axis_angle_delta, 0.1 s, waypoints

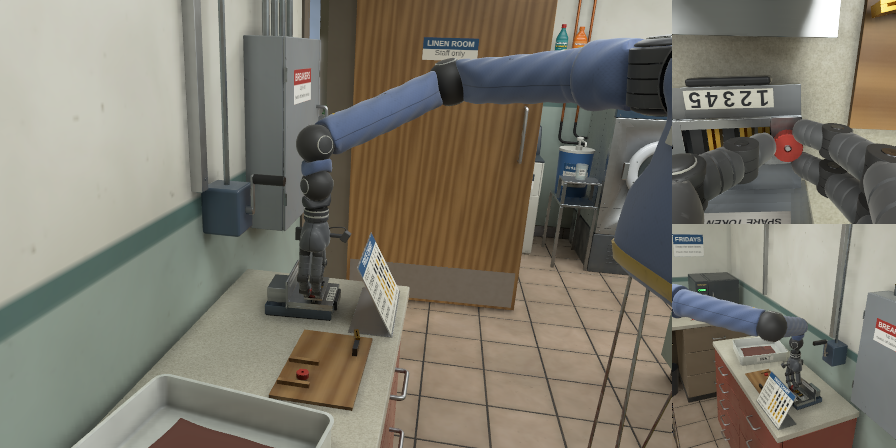R 698 -508 83, 1 0 -100, 23 97 0, 13, tips 0 -18 176, 15 16 177, -15 18 178. Camera 676 745 650, -2 -95 -30, -100 1 3

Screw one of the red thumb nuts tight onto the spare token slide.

position: -0.1 0.1 0.0; rotation: 0.02 -0.01 -1.00 24.9; gripper: 0.0; thumb: 0.0 1.1 -0.4; index: 0.0 -0.7 -0.2; middle: 0.0 -0.8 -0.3
